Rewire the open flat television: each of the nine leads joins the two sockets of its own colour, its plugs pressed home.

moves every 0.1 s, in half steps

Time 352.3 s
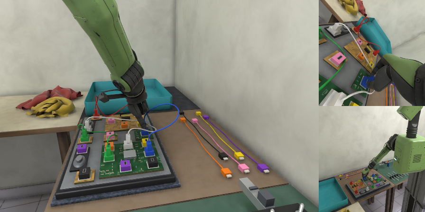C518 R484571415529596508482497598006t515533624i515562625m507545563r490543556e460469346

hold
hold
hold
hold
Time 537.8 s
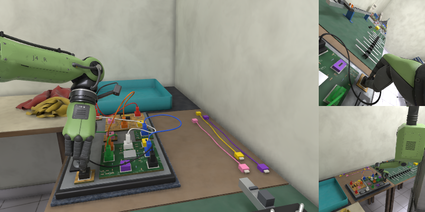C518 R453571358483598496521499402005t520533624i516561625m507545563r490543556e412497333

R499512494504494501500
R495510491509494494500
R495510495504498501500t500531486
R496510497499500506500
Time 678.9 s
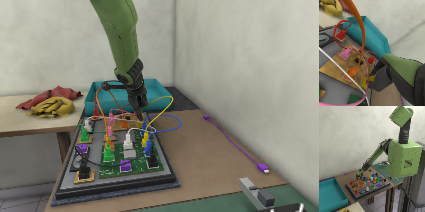C518 R480571433517598506494495600006t513533624i516562625m507544563r490543556e471471358

hold
hold
hold
hold
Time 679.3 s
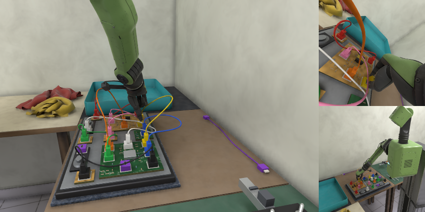C518 R480571433517598506494495600006t513533624i515563626m507544563r490543556e471471358

hold
hold
hold
hold
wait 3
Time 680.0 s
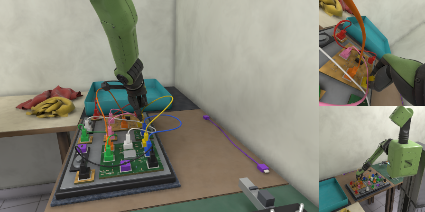C518 R480571433517598506494495600006t513533624i515563626m507544563r490543556e471471358

R500502498501500504500
R498502498503500509500
R498502498502500511500
R496502497503500509500
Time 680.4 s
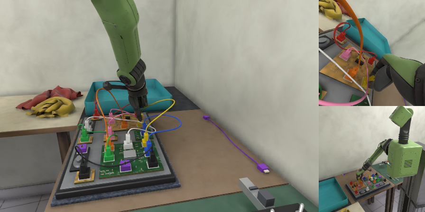C518 R480571433512599508494493600005t513533624i515563626m507544563r490543556e471470358

hold
R496500497502500502500
hold
hold
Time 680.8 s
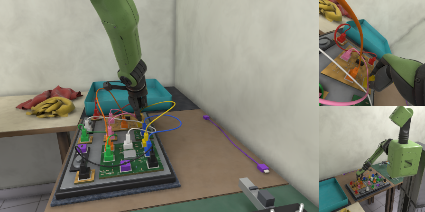C518 R479572433510599509495492600005t513533624i515563626m507544563r490543556e471471357

hold
hold
R500500500
hold
hold
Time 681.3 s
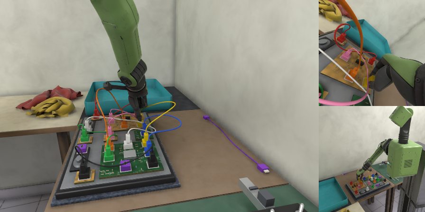C518 R479572433510599509495492600005t513533624i515563626m507544563r490543556e471471357

hold
Rt504523492i504478491m499500501
Rt506533486i506468485
R498500500500498498500t506534485i506467484m500501500
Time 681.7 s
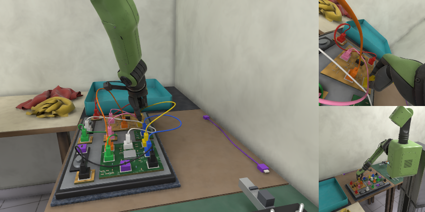C518 R479572433510599509494492600004t512534624i516562626m506544564r490543556e471471357

R498502500499494494500i506467484
R498502500499498494500
R498502502496508497500
R500502498497514504500
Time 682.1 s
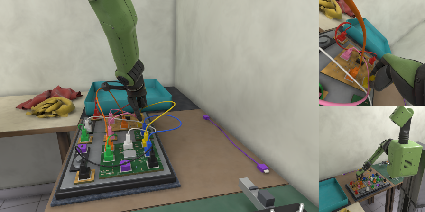C518 R479572433513599507496493600004t511534624i516562626m507545563r490543556e470471357

R505504495502510514500
R508504491503504515500
R506504491505496507500
R503506496501492496500
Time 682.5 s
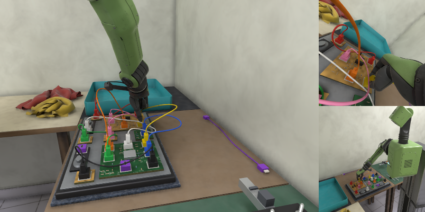C518 R479572432506599510498491600004t510535624i516562626m507545563r490543556e470471357

R496504501495496483500
R498504502496506489500
R504504499500516510500
R507506495500518514500t509534484
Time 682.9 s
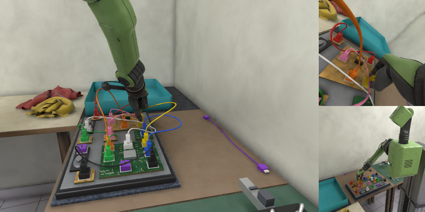C518 R479572433508599508503492600004t509535624i516562625m507545563r490543556e470472357

R503508492496512499500
R501508492495504493500
R503506494500498500500
hold
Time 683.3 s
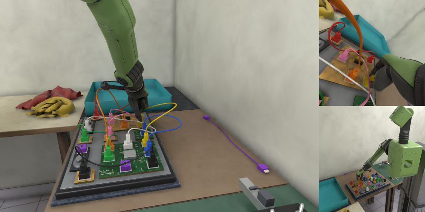C518 R479572432509599507505492600004t509535624i516562626m507545563r490543556e470472356

hold
R503506494
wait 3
Rt510536483i506464482
R503506494498500498500t510536482i506464481
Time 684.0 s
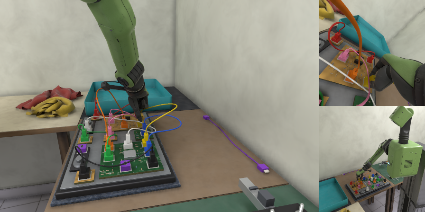C518 R479572432509599507505492600004t509535624i516562626m507545563r490543556e470472356

R499506496497496493500t510537482
R498506498497494491500
R503508492499506504500
R510508490501518516500
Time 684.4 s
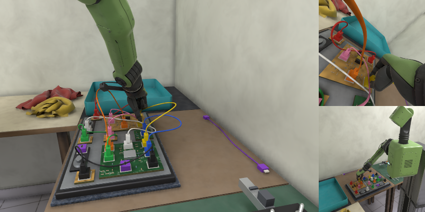C518 R479572432511599507504493600003t509535624i516562626m507545563r490543556e469473356

R507510493499516506500
R503510496495508491500
R503510492497502495500
R508510489501498506500
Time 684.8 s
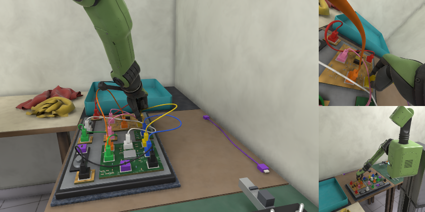C518 R479573432510599506511493599003t508536623i516562626m507545563r490543556e469474355

R508512489501498504500
R508512491498502498500
R506510491
hold
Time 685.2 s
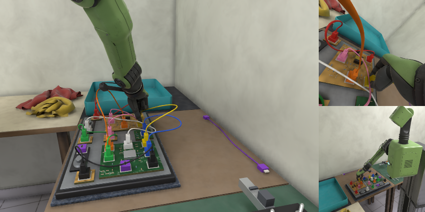C518 R479573432509599507511492599003t508536623i516562626m507545563r490543556e469474355

hold
hold
hold
Rt511537481i506463480
R506508491498500498500
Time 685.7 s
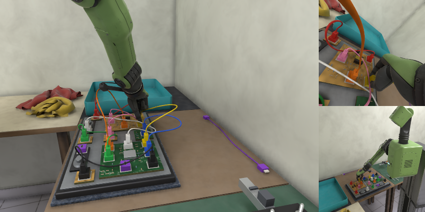C518 R479573432509599507511492599003t508536623i516562626m507545563r490543556e469474355

R503508494499498494500i507462480
R501508496499496494500t511537481
R503510492500504502500
R510512490501514508500
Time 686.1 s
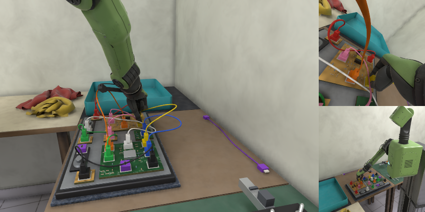C518 R479573432512599507509492599003t507536623i516562626m507545563r490543556e468476354

R510512490499508504500
R508512491499498496500
hold
R508512491
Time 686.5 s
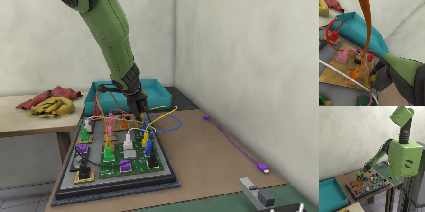C518 R479574432511599508512491599003t507536623i516562625m507545563r490543556e467477354

hold
R508512491
hold
hold
R505508493t512534484i506466483
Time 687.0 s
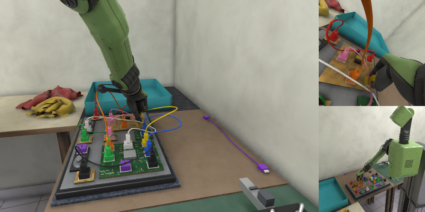C518 R479574432511599508512491599003t507536623i516562625m507545563r490543556e467477354

R503506496t510518493i503481492m500500503r500498504
R502504498498500502500t509498500i500499499m500497507r500499505
R500502498t508491501i499507500m499498510r500497507
R498500498t509491501i499508501r500499507
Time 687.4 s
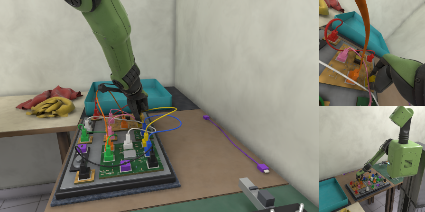C518 R479574433511599507512492599007t511531624i516563625m507543569r490541561e468476354

R498496498498498500500t506492501i499507501m499501505
R503484496491488492500t504494500i500502500m500501504
R507472497482478485500t500499500
R506462503472468475500t498502500i500499500
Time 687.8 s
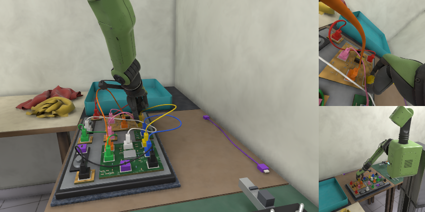C518 R480571432516599501503498600018t517523624i515569625m506544575r490540566e472469359

R499460506465462467500m500500499
R488460508464466461500
R483458507469474456500
R483450503476486449500
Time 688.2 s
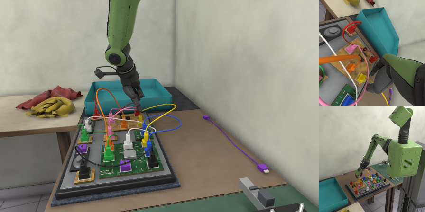C518 R479562433544588485483525595016t515525624i515569626m506544574r490540566e479451381

R492438499485496447500
R508426491494504444500
R524418482496510442500
R549422466494516442500
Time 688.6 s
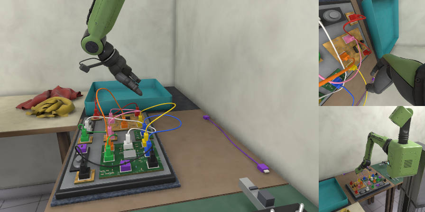C518 R481546431575562478497536593016t515525624i515569626m506544574r490540566e480446391

R573436454492520444500
R591458445488524451500
R600474440487524457500
R605484435482522464500
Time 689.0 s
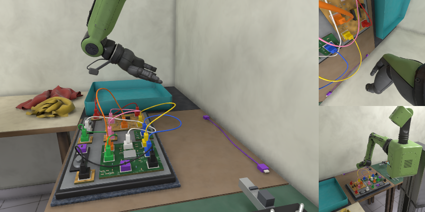C518 R497535421587534464522539589016t515525624i515569626m506544574r490540566e480448387

R603488435477518468500
R603490435477516472500
R602488437478516476500
R603482443489524480500
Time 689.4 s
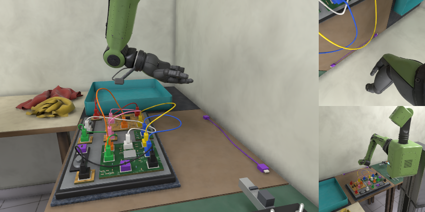C518 R519532407586506450543545578016t515525624i515569626m506544574r490540566e479451380

R600476449507534481500
R583476458525542484500
R562480470537548484500
R550482480541550485500
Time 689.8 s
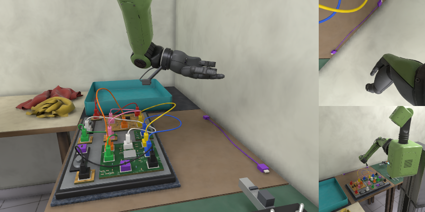C518 R539526395566504425571528564016t515525624i515569626m506544574r490540566e476463368

R547486484541552485500
R544490483539554488500
R542494481536554492500
R545496477537554496500
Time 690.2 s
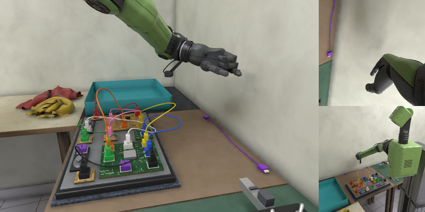C518 R547525391536521409592509539016t515525624i515569626m506544574r490540566e472477372

R548496472537552498500
R561494462534540502500
R571492452530522501500
R568490449518502499500
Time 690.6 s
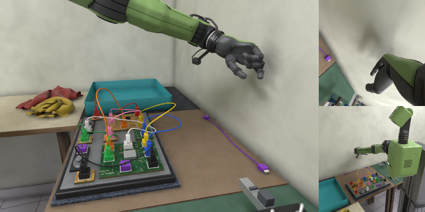C518 R559525383503547412600503505016t515525624i515569626m506544574r490540566e473480386

R556490459505488495500
R532492477501488496500
hold
R504498503
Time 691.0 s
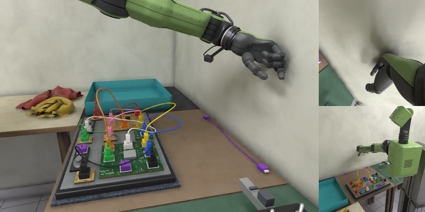C518 R567524377508549414599502511016t515525624i515569626m506544574r490540566e474477387

R502498502
hold
hold
hold
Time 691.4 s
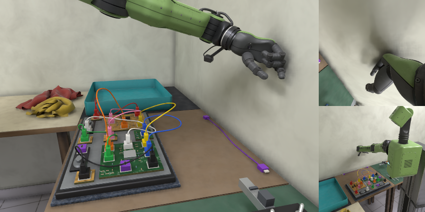C518 R567524377509549413599501511016t515525624i515569626m506544574r490540566e474477387

R502498500
hold
R500498500500500500500
hold
R500498500
R500500500
R500508500e500508500
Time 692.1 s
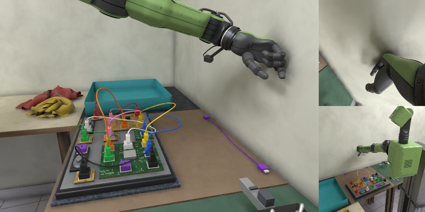C518 R567524377510549413599501512016t515525624i515568626m506543574r490540566e474477387

R500520500e500520500
R500532500e500532502
R500540500e500540500
R500548500e500546500
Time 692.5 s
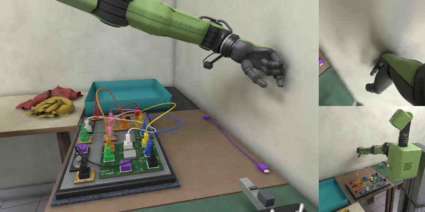C518 R567530377510549414599501512016t515525624i515568626m506543574r490540566e474484387

R500554500e498548500
R500552500e498548500
R500550500e500546500
R500546500e500544500
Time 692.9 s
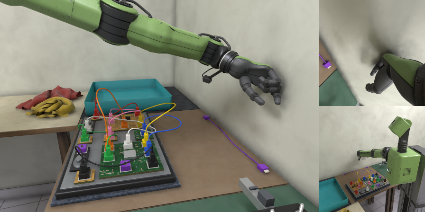C518 R567541377510550414599501512016t515525624i515568626m506543574r490540566e474494387

R500542502e500544500
R500544500e500544500
R500546500e500544500
R500546500e500544500
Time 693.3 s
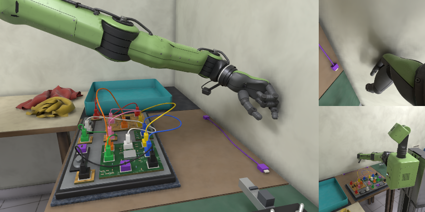C518 R567551377510550414599501512016t515525624i515568626m506543574r490540566e474504387

R500544500e500544500
R500544500e500544500
R500546500e500546500
R502546500e500544500
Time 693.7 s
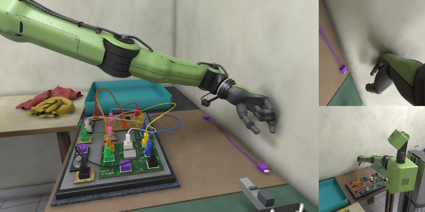C518 R567561377510550414599501512016t515525624i515568626m506543574r490540566e474514387

R502546500e500544500
R500544502e500544500
R500546500e500544500
R500540500e500542500
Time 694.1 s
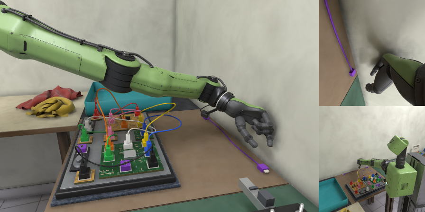C518 R567570377510550414599501512016t515525624i515568626m506543574r490540566e474524387

R500532500e502538500
R500520500e502526500
R500510500e500512500
hold
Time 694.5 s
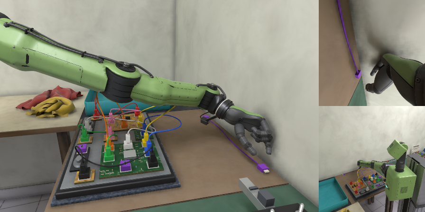C518 R567576377510549414599501512016t515525624i515568626m506543574r490540566e474530387

hold
R504512501502498502500
R508522501504496501500
R510534502506494503500
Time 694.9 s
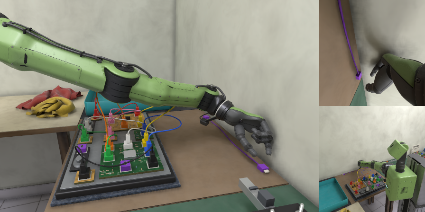C518 R568577377513551415599498515014t515525624i515565625m506543574r490540566e474530386

R510542500505494507500i499503500
R508544499505494507500i499506500
R506544501503498509500i499508500
R504536501501500508500i499512501
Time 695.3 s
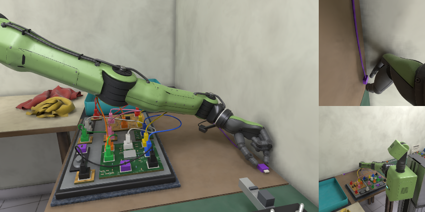C518 R569584377520556419598497521011t515525625i516559624m506543573r490540566e472533386

R502526500499502508500i499515501m500501502
Ri499517502
Rt500505500i499510502
Rt500506500i499506502m500501500
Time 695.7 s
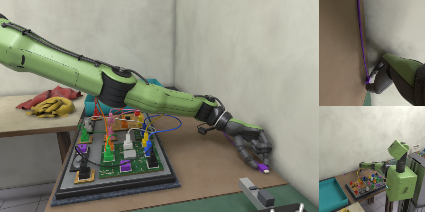C518 R569586378520556420597496522011t515526625i515561625m507543574r490540566e472534386

Rt500506500
Rt501505499i500499500
Rt501511497i501492497m499501499r500500498
Rt502517494i502485494m499500497r500500497
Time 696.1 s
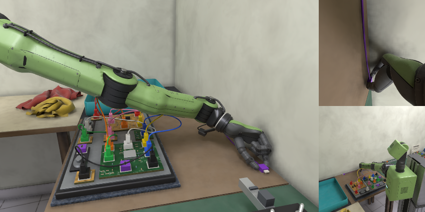C518 R569587378520556420597497522008t514529625i515561625m507543573r490540566e472534386

R502504500t503518494i503485494m500500497
Rt503519494i503484494m500500497r500500497
Rm500500497r500500497
Rm500500497
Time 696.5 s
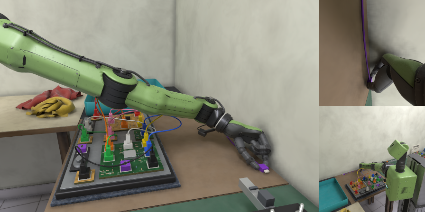C518 R569587378521556420597496523006t514530624i516559624m507543569r490541562e472534386

Rm500500497r500500497
R500502500
R491492506491510503500m500500497r500501497
R478480519489512496500
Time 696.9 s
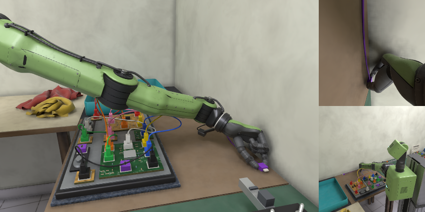C518 R569586379521554418597496522006t515530624i516559625m507544565r490541558e472534385

R453476547489512496500
R430478575492506497500t502519494m500501498r500501498
R429488591500500500500
R441498595507496505500
